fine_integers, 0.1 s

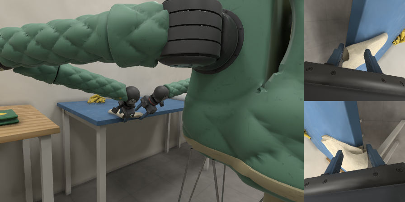R 674 -118 804, 69 22 -69, -71 -2 -71, 59. L 672 1 804, 69 -25 -68, 71 1 71, 51. Base. Camera -148 554 1040, 72 -68 -14, -68 -73 4
67399,-11803,80404,-17829,16027,-5185,5891,67163,72,80420,17542,15970,4766,5140,0,0,0

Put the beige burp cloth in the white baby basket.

67513,-11778,81197,-17813,16030,-5145,4609,67298,87,81211,17570,15977,4771,3898,-4,-1,-1
